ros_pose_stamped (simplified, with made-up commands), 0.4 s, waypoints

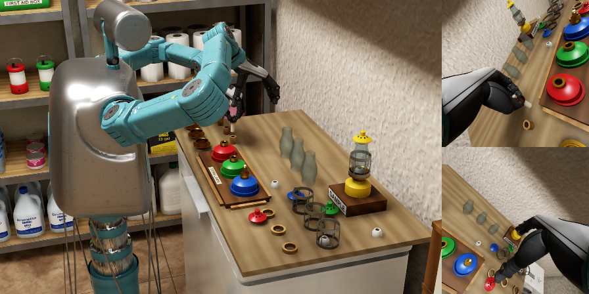R 445 -193 347, 0 0 -100, 100 0 0, 96, tips 15 -12 123, 21 106 124, 4 106 125. L 480 161 147, 1 0 -100, -83 56 -1, 2, tips 16 -39 123, 21 -58 125, 4 -54 124. Base. Camera -38 -1675 957, 22 87 -44, 97 -26 -2
right_pose: {position: {x: 0.4454, y: -0.1930, z: 0.3466}, orientation: {x: -0.708, y: -0.707, z: 0.000, w: 0.001}}
right_gripper: {position: 0.0960}
right_thumb: {thumb_x: 0.0151, thumb_y: -0.0121, thumb_z: 0.1231}
right_index: {index_x: 0.0212, index_y: 0.1057, index_z: 0.1242}
right_middle: {middle_x: 0.0041, middle_y: 0.1064, middle_z: 0.1253}
left_pose: {position: {x: 0.4797, y: 0.1611, z: 0.1471}, orientation: {x: -0.468, y: 0.883, z: -0.004, w: 0.006}}
left_gripper: {position: 0.0022}
left_thumb: {thumb_x: 0.0158, thumb_y: -0.0389, thumb_z: 0.1233}
left_index: {index_x: 0.0213, index_y: -0.0584, index_z: 0.1247}
left_middle: {middle_x: 0.0038, middle_y: -0.0538, middle_z: 0.1244}
base: {forward: 0.0000, left: 0.0000, turn_left: 0.000}

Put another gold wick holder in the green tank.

right_pose: {position: {x: 0.4454, y: -0.1930, z: 0.3467}, orientation: {x: -0.708, y: -0.707, z: 0.000, w: 0.001}}
right_thumb: {thumb_x: 0.0150, thumb_y: -0.0120, thumb_z: 0.1231}
right_index: {index_x: 0.0212, index_y: 0.1056, index_z: 0.1243}
right_middle: {middle_x: 0.0040, middle_y: 0.1063, middle_z: 0.1253}
left_pose: {position: {x: 0.4534, y: 0.0647, z: 0.1709}, orientation: {x: -0.455, y: 0.890, z: -0.009, w: 0.010}}
left_gripper: {position: 0.0000}
left_thumb: {thumb_x: 0.0158, thumb_y: -0.0454, thumb_z: 0.1213}
left_index: {index_x: 0.0203, index_y: -0.0529, index_z: 0.1227}
left_middle: {middle_x: 0.0048, middle_y: -0.0508, middle_z: 0.1234}
base: {forward: -0.0002, left: 0.0002, turn_left: 0.000}
